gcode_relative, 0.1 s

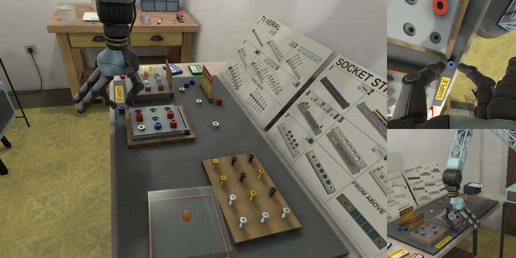R 356 460 58, -5 -2 -100, -94 -34 5, 28, tips 0 -27 176, 30 124 157, 0 24 178, -30 125 157. Camera 434 -233 483, 19 77 -61, 98 -18 7

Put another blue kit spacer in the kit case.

G91 G1 X0.0 Y0.2 Z-2.8 A0.0 B0.0 C0.0 S27.4
M100 (thumb) 0.0 1.6 -0.5
